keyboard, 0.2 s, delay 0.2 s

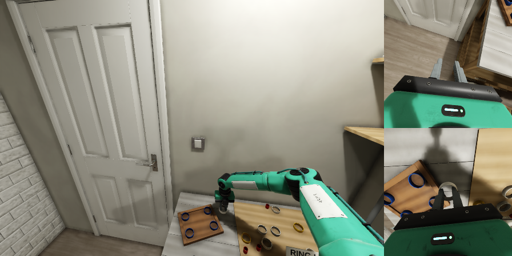R 193 762 612, 1 100 0, 100 -1 -4, 20. L -329 742 175, -1 73 68, 100 1 1, 30. Base. Camera 1605, 0 35 94, 100 0 0

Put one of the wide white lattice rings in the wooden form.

R> a45 r1 s12 q3 z5
